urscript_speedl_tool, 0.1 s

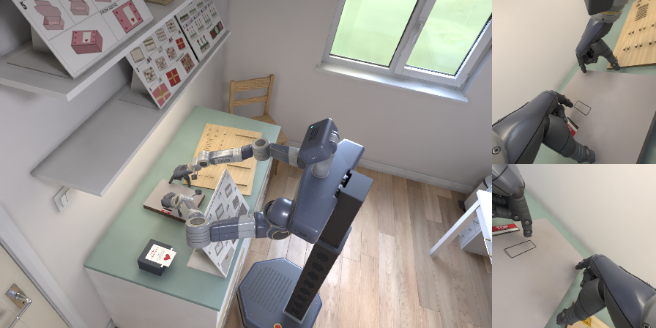R -235 1379 1194, -7 100 0, -99 -7 8, 63, tips 15 -5 125, 16 103 125, 6 44 74, -10 40 66, -22 39 59. L -244 1363 1019, -7 99 9, 66 11 -74, 64, tips 21 9 124, 15 -98 126, 6 -43 74, -10 -40 66, -21 -39 59. Base. Camera 1422, 7 70 71, 100 -9 0

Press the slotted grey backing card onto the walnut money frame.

speedl(in_tool([-0.004, -0.041, -0.044, 0.08, 0.13, 0.44]), a=5) # right
rq_move(92) # right
set_thumb([0.000, 0.000, 0.000]) # right
set_index([0.000, 0.000, 0.000]) # right
set_middle([0.000, 0.000, 0.000]) # right
set_ring([0.000, 0.000, 0.000]) # right
set_little([0.000, 0.000, 0.000]) # right
speedl(in_tool([-0.066, -0.012, -0.011, -0.11, 0.04, -0.59]), a=5) # left
rq_move(93) # left
set_thumb([-0.006, -0.012, 0.009]) # left
set_index([0.000, 0.000, 0.000]) # left
set_middle([0.000, 0.000, 0.000]) # left
set_ring([0.000, 0.000, 0.000]) # left
set_little([0.000, 0.000, 0.000]) # left
set_base([0.000, 0.000, 0.00])
